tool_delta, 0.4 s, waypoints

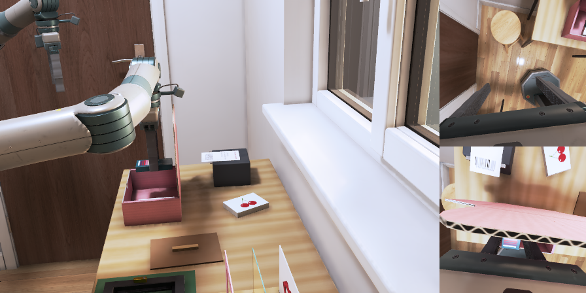R -205 485 1197, 0 100 0, 9 0 -100, 49. L -539 309 1476, 0 100 0, 40 0 -92, 128. Base. Camera 1352, -2 35 94, 100 5 0

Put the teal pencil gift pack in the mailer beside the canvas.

R500500548500500500495 L500500500500500500500 B500500500
